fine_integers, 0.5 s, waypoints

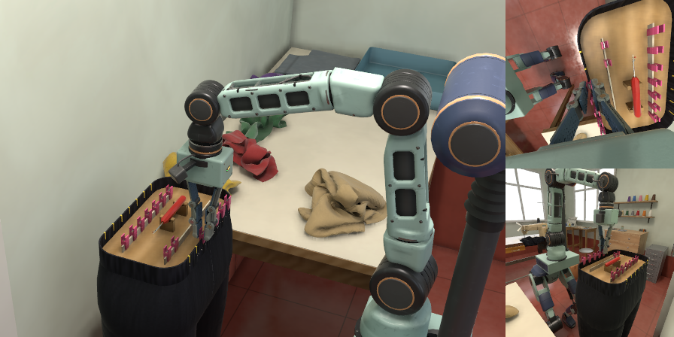R 435 34 1022, 0 0 -100, 100 3 0, 11. Base. Camera -48 1117 1868, 29 -81 -51, -93 -37 6
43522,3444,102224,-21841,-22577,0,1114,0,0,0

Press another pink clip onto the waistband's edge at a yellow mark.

43500,3455,102158,-21852,-22589,-23,34,-19,3,0
